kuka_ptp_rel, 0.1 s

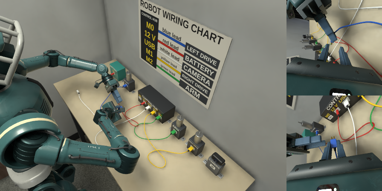R joints 62 32 -99 113 2 -55 -55, 477 -3 101, 71 41 -57, 1 -81 -58, 17. L joints 64 37 -82 83 117 -48 23, 501 39 121, 0 -79 -62, 0 62 -79, 33. Torso joints 496. Base. Camera 130 -699 954, 43 57 -70, 80 -60 0

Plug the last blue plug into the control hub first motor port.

R: PTP_REL {A1 3.34, A2 -3.63, A3 -1.13, A4 -3.78, A5 6.56, A6 -2.23, A7 -4.47}
R: GRIP(0.0)
L: PTP_REL {A1 3.74, A2 0.88, A3 -2.75, A4 1.29, A5 -4.35, A6 -3.27, A7 4.86}
L: GRIP(35.5)
